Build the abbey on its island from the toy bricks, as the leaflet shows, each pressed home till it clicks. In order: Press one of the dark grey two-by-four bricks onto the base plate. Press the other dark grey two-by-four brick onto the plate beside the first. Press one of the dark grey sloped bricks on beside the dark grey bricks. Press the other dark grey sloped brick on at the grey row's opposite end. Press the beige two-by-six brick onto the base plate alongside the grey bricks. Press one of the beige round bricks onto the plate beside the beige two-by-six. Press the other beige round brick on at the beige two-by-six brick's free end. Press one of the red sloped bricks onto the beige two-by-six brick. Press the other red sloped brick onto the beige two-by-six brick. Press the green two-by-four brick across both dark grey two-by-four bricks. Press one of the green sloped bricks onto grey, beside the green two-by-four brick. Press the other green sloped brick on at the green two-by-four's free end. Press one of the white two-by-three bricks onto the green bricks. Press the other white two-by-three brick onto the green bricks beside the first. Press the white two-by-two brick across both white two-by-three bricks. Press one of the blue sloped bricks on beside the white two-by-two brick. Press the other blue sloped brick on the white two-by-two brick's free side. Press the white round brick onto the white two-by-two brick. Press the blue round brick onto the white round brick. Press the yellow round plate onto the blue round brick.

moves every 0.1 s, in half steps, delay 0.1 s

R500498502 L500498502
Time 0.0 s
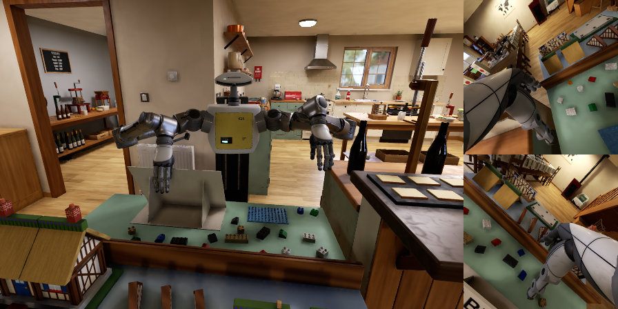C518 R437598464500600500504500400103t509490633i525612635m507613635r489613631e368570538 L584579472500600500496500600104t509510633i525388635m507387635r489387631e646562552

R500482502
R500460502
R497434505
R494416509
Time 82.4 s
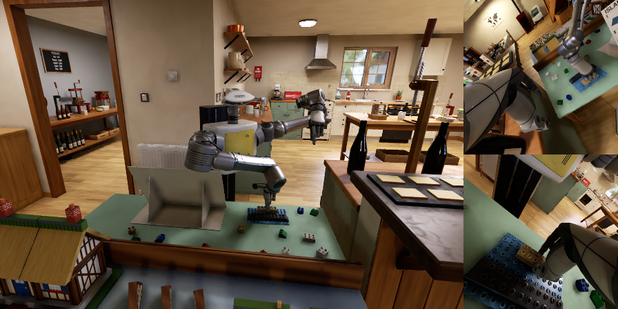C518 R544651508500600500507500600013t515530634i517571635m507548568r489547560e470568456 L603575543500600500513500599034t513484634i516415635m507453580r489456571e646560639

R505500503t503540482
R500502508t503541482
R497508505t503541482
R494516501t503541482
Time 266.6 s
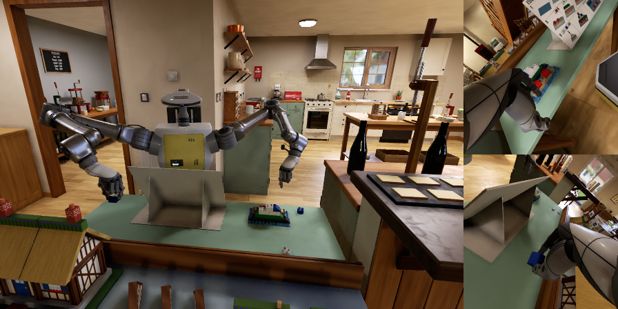C518 R380611462500600500599500483012t515531634i517572635m507548568r488546560e298542522 L570631537500600500559500580035t513484633i516414635m507453580r489457571e564547632

R416436509500564500500t504539482
R428446507500548502500t504539482
R442456506500532502500t504539482
R460470506500516502500t504539482
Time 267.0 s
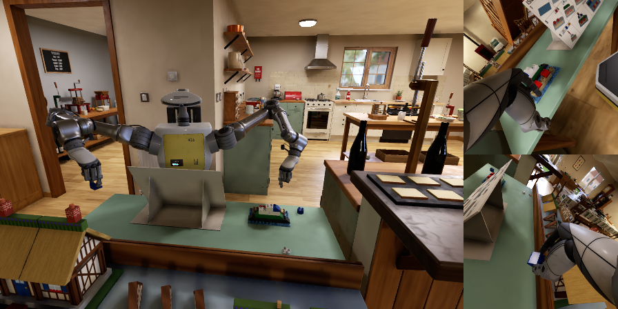C518 R363598465500600500583500444012t515531634i517572635m507548568r488546560e288549544 L570631537500600500559500580035t513484633i516414635m507453580r489457571e564547631

R477482505t504539482
R488490502t504539482
Rt504539482
Rt504539482
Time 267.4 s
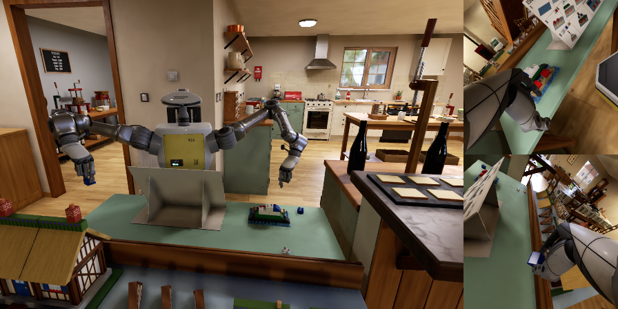C518 R359595465500600500580500440012t515531634i517572635m507548568r488546560e286551549 L570631537500600500559500580035t513484633i516414635m507453580r489457571e564547631

Rt504539482
Rt504539482 B500501501
Rt504539482 B502506510
Rt504539482 B505515527
Rt504539482 B508525545
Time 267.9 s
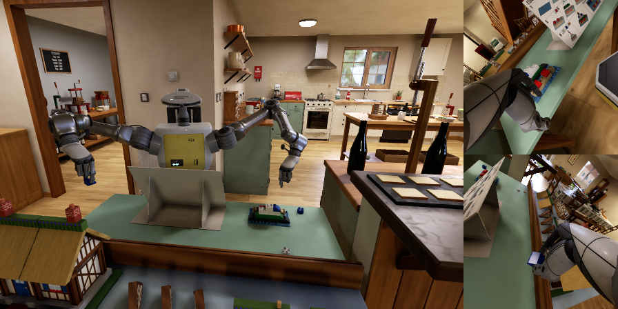C518 R360595464500600500581500441012t515531634i517572635m507548568r488546560e288551547 L571631538501600500559500581035t513484633i516414635m507453580r489457571e565547633

Rt504539482 L508504500500500502500 B510531556
Rt504539482 B511533559
Rt504539482 B510530554
Rt504539482 B507524542
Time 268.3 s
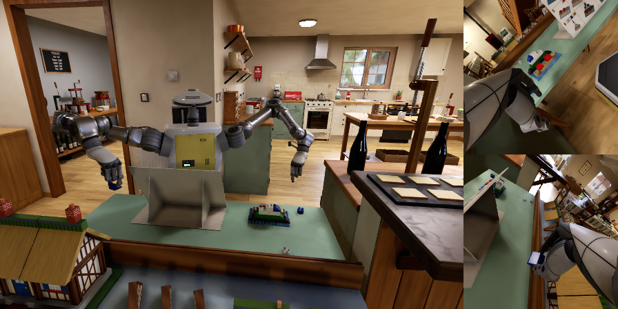C518 R394595453499600500589501454012t515531634i517572635m507548568r488546560e309551524 L591632558500600500546500589035t513484633i516414635m507453580r489457571e570547650

Rt504539482 B504514525
Rt504539482
Rt504539482
Rt503539482
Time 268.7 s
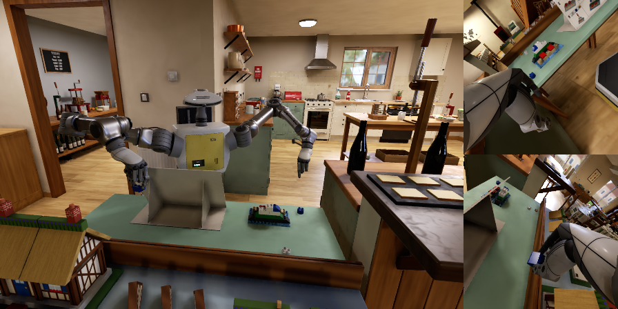C518 R413594450499600500592501462012t515531634i517572635m507548568r488546560e322551513 L600632571500600500538500592035t513484633i516414635m507453580r489457571e571547661

Rt503539482
Rt503539481i507459479
Rt503539481
Rt503539482
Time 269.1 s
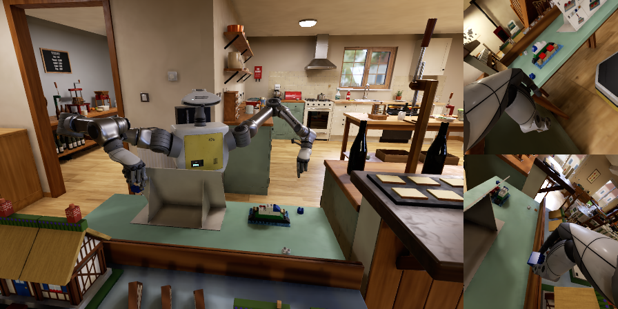C518 R412595450500600500592500462012t515531634i517572635m507548568r488546560e321551513 L600631570500600500538500592035t513484633i516414635m507453580r489457571e572547660

Rt504539482
Rt504539482
Rt504539482
R500498502t504539482
R511502504500498500500t504539482
